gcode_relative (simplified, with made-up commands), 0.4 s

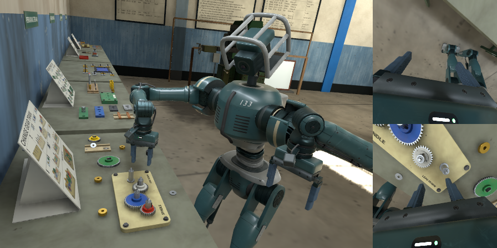R 442 -134 106, 1 1 -100, 64 -77 0, 52. L 272 373 208, -1 0 -100, 0 -100 0, 110. Base. Camera 908 663 607, -61 -72 -34, -78 61 10

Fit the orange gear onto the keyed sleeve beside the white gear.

T1 G91 G1 X-44.5 Y-78.1 Z-10.4 A0.2 B0.2 C4.3 S52.3
